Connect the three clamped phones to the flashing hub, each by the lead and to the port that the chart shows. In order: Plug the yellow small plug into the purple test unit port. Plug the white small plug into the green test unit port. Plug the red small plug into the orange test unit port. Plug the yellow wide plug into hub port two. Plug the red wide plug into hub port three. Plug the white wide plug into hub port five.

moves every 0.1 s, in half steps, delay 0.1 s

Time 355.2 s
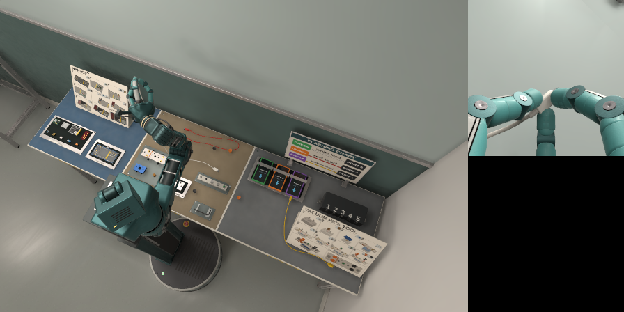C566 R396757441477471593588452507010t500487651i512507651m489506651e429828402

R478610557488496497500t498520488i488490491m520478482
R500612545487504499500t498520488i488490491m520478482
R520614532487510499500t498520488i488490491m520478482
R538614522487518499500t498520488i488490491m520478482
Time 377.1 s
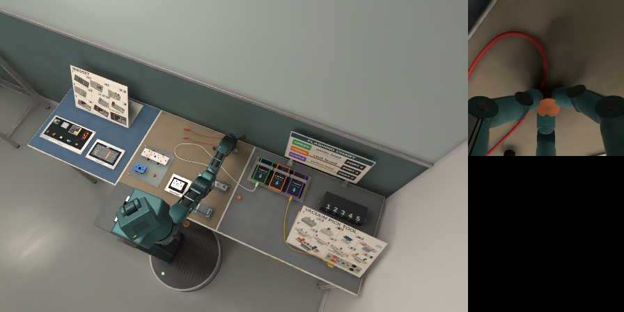C566 R479958460500600500482500402010t500487652i514508652m489506652e444909385

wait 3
R499494497
R500488493
R505490470
R508494449
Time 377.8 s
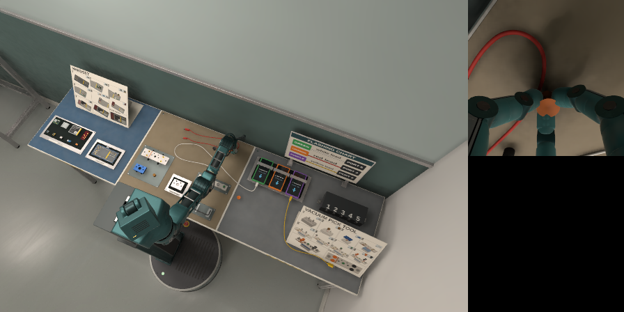C566 R478957459500600500482500402010t500487652i513508652m489506652e444910385

R508502453
R505506470
R501508487
R499508497
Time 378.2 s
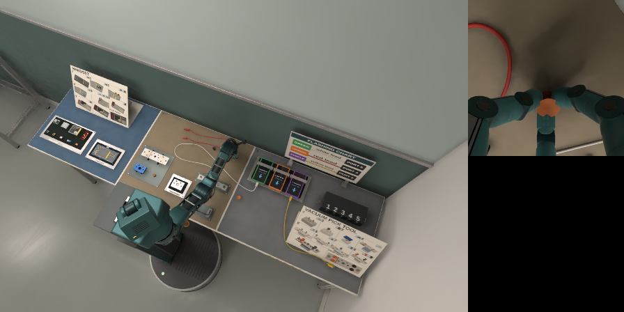C566 R480957451500600500482500402010t500487652i513508652m489506652e444918379

hold
hold
R500500500
hold
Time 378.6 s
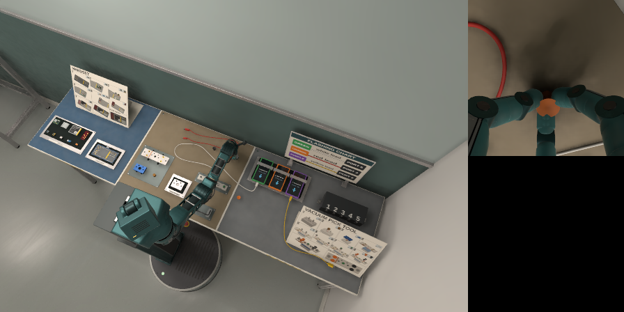C566 R480958450500600500482500402010t500487652i513508652m489506652e444918379

Rt500504498i495497497m506496497
Rt500501499i498499499m502499499
Rt500499500i501500500m499500500
Rt500499500i501501500m499501500
Rt500498500i502501500m498501500
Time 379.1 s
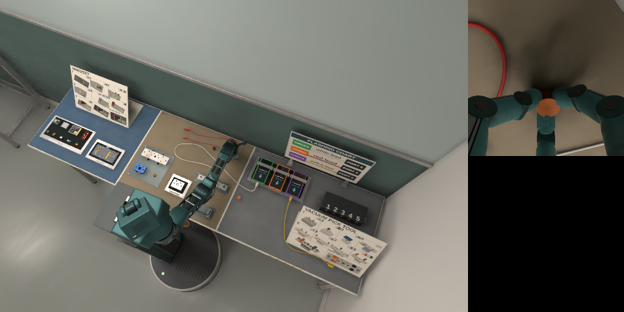C566 R480958450500600500482500402012t500486652i514508652m489507653e444918379

Rt500498500i502501500m498501500
Rt500494500i505503500m494504500
Rt500489500i509505500m489506500
Rt500488500i510506500m489507500
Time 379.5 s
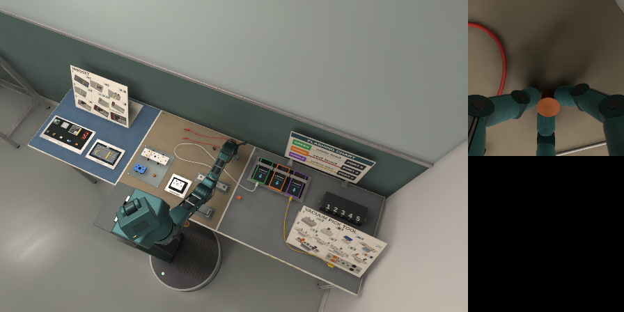C566 R480958450500600500482500402018t500483652i517510652m486508653e444918379

Ri506503500
hold
Rt500498500
hold
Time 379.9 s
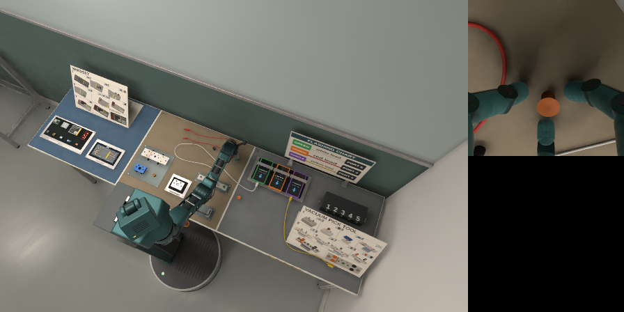C566 R480958450500600500482500402041t500471652i525514652m475514653e444918379

hold
R500498500
R500488500
R500476500
R500462500
R500454500
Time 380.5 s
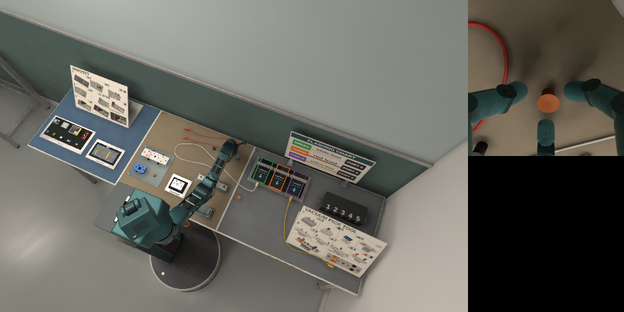C566 R480956451500600500482500402041t500471652i525514652m475515653e444917379

R500468500
R500488500
hold
hold
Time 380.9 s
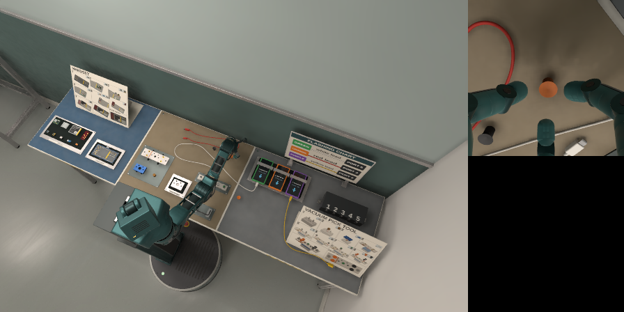C566 R480950451500600500482500402041t500471652i525514652m475515653e445915380

R455500524500480500500
R410500545500458500500
R390500556500450500500
R399498552500454500500
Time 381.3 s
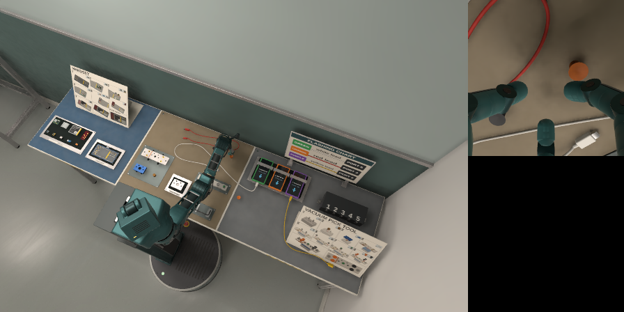C566 R468950457500600500502500400041t500471652i525514652m475515653e441915383

R427498537500466500500
R458500521502480501500
R483500508502492501500
hold
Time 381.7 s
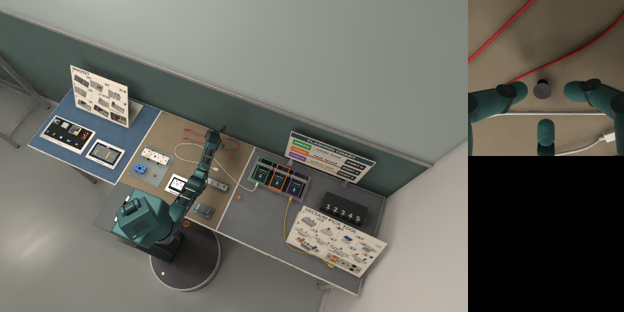C566 R454950464500600500523500403041t500471652i525514652m475515653e435912388

hold
R497520501
R496538500
R497538498
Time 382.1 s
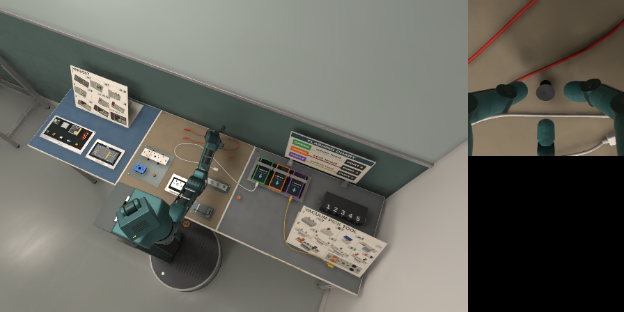C566 R454952464500600500523500403041t500471652i525514652m475515653e435912388

R500524500
R500516500
R500512500
hold
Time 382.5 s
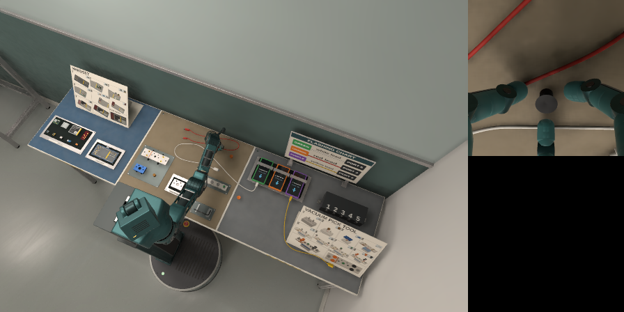C566 R454958464500600500523500403041t500471652i525514652m475515653e434914387

hold
Rt500502501i498499501m503498500
Rt500504501i497498501m505497500
Rt500504500i496498500
Rt500506500i495497500m505497500
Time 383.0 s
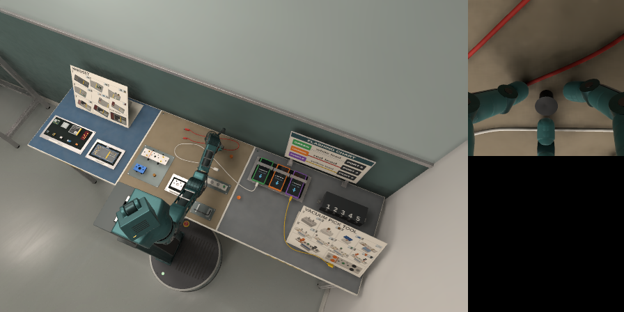C566 R454958464500600500523500403038t500472653i524514653m477513653e434914387

Rt500506500i495497500m505497500
Rt500505500i495497500m505497500
Rt500506500i495497500m505497500
Rt500506500i495497500m505497500
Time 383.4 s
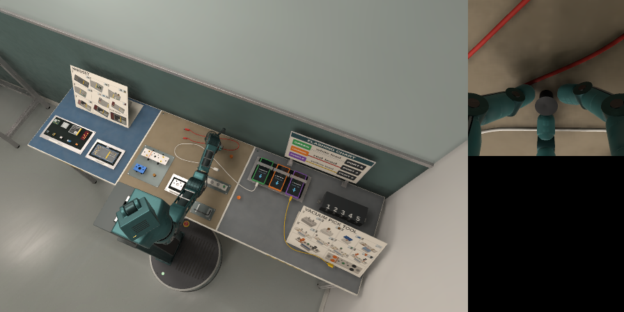C566 R454958464500600500523500403024t500479653i518511653m483510653e434914387

Rt500506500i495497500m505497500
Rt500506500i495497500m505497500
Rt500506500i495497500m505497500
Rt500502499i496498498m503498498
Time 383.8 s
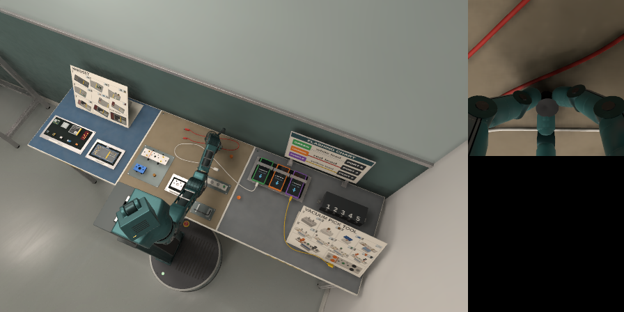C566 R454958464500600500523500403013t500486653i514508653m487507653e434914387

Rt500505497i492495495m508496495
Rt500507495i490494493m510494493
Rt500507496
Ri491495495m509495495
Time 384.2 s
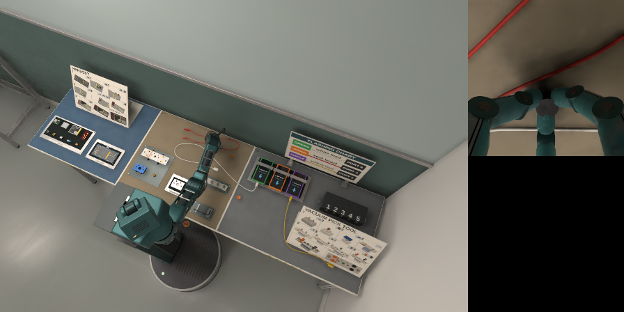C566 R454958464500600500523500403010t500487653i513507653m489507653e434914387

hold
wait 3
R501494498
R501490494
R511490474
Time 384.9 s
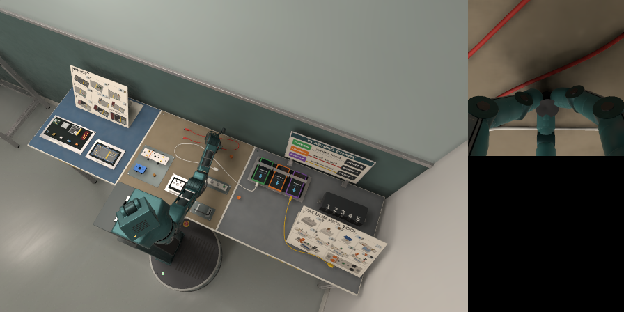C566 R454957464500600500523500403010t500487652i512507652m489506652e434914387

R520494453
R519502455
R513508472
R505508489
